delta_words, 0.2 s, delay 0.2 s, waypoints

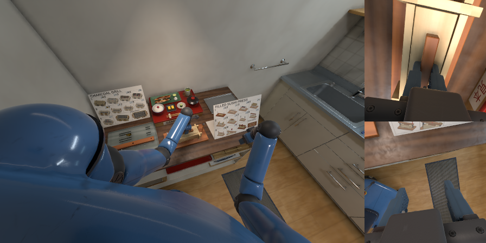R 376 634 329, 10 95 28, 95 -18 26, 64. L 28 814 494, 0 100 -1, -29 1 96, 17. Base. Head 24 54. Camera 1742, 0 81 59, 100 0 0

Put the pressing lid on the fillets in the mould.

R left 1 L down 6 near 1 cw 1 close 17 B500500500 E497499
